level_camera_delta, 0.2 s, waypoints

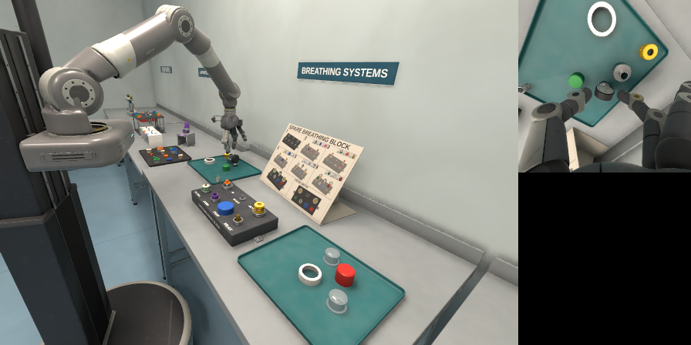R -135 378 1224, 1 100 3, 33 -3 94, 44, tips 0 -35 176, 30 124 158, 0 33 178, -30 124 157. Base. Camera 487, 2 39 92, 100 -4 0

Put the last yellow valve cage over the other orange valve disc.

R486510550501503500501t500499500i500501500m500500500r500500500
